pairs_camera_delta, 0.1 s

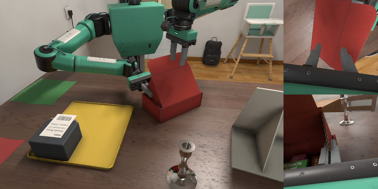R 41 -4 760, 48 58 -65, -87 31 -37, 2. L 139 -136 715, -2 81 58, -54 -50 68, 44. Base. Camera 504, -2 -84 -54

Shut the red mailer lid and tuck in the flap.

R: position x=+0 y=+1 z=+1 rotation rx=+0.5 ry=+0.0 rz=+0.1 grip=-2 | L: position x=-1 y=+2 z=-1 rotation rx=+0.1 ry=+0.7 rz=-0.2
